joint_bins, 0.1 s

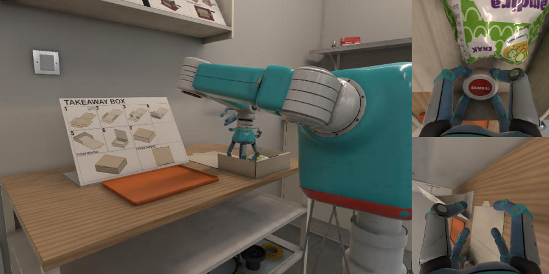R joints 85 46 -75 55 140 -41 144, 709 -136 144, 44 76 -49, -54 -21 -82, 63, tips 0 -39 123, 38 0 123, 0 38 123, -38 0 123. L joints 101 32 -91 97 -82 79 -49, 428 58 28, 0 10 -100, -66 -75 -7, 44, tips 0 29 122, 28 0 122, 0 -28 123, -29 0 123. Torso joints 331. Base. Camera -219 758 275, 76 -63 -16, -64 -77 0

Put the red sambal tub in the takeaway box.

122 122 130 122 130 128 129 141 128 128 128 128 128 128 128 128 128 128 128 128 128 128 128 128 128 128 128 93 128 130 128 131 128 128 128 125 128 125 128 128 128 128 128 128
